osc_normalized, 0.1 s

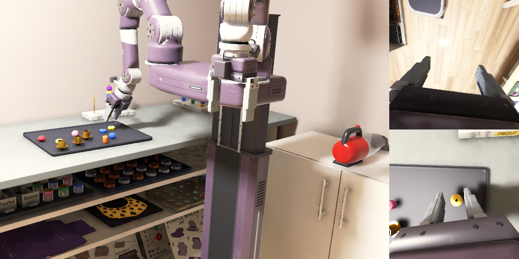R 30 -560 59, 9 -52 -85, -99 -16 0, 42. L 324 364 309, 0 0 -100, 0 100 0, 94. Base. Camera 1077 1025 534, -67 -69 -26, -72 69 5

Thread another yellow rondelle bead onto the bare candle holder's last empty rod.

[-0.003, 0.003, -0.010, 0.000, 0.000, 0.000, 0.12, 0.000, 0.000, 0.000, 0.000, 0.000, 0.000, -1.00, 0.000, 0.000, 0.000]
